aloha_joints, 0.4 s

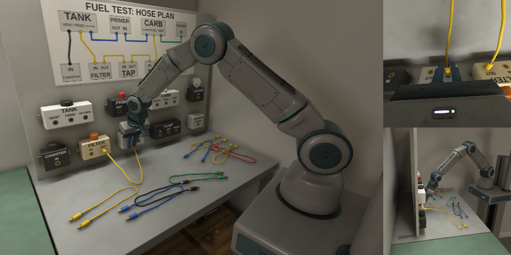R joints -18 48 -11 86 -2 25 23, 722 93 82, 39 -7 -92, 18 98 0, 18. Torso joints 599. Camera 2 610 509, 57 -73 -37, -78 -63 4
[-0.307, 0.831, -0.185, 1.504, -0.027, 0.435, 0.409, 0.16, 0.599]

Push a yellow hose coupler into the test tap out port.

[-0.315, 0.817, -0.189, 1.521, -0.028, 0.432, 0.413, 0.26, 0.599]
